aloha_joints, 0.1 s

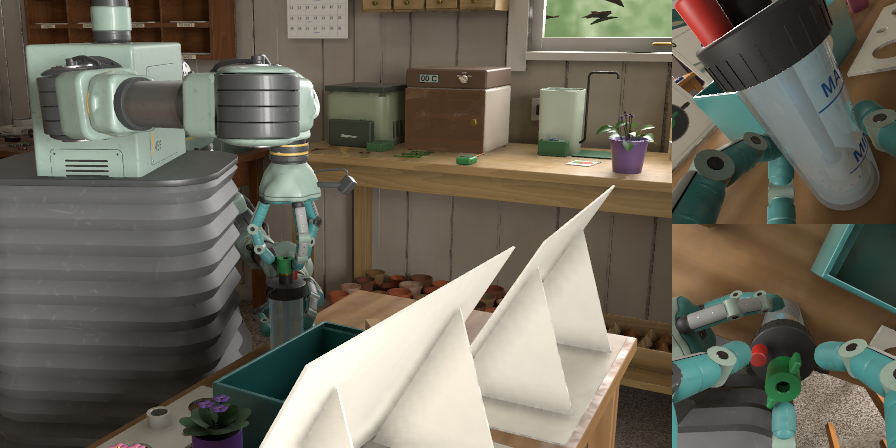R joints 94 39 -96 137 -123 104 8, 338 -148 176, 0 0 -100, -55 -84 0, 50, tips 0 -34 146, 28 16 146, -29 16 147. L joints 17 23 -61 107 -114 23 -141, 355 -134 50, 23 -96 -15, -97 -24 2, 32, tips 0 58 146, 6 -4 148, -3 -4 147. Torso joints 354. Base. Camera 506 -1334 515, -8 97 -23, 100 8 0
[0.297, 0.397, -1.058, 1.866, -1.989, 0.394, -2.456, 0.22, 0.000, 0.058, 0.146, 0.006, -0.004, 0.148, -0.003, -0.004, 0.147, 1.634, 0.689, -1.671, 2.385, -2.145, 1.808, 0.134, 0.35, 0.000, -0.034, 0.146, 0.028, 0.016, 0.146, -0.029, 0.016, 0.147, 0.354, 0.000, 0.000, 0.000]

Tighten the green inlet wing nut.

[0.296, 0.397, -1.062, 1.859, -1.992, 0.393, -2.462, 0.29, 0.000, 0.026, 0.141, -0.026, 0.015, 0.119, 0.027, 0.015, 0.119, 1.631, 0.625, -1.667, 2.308, -2.139, 1.805, 0.124, 0.40, 0.000, -0.035, 0.146, 0.030, 0.017, 0.146, -0.031, 0.018, 0.147, 0.354, 0.000, 0.000, 0.000]
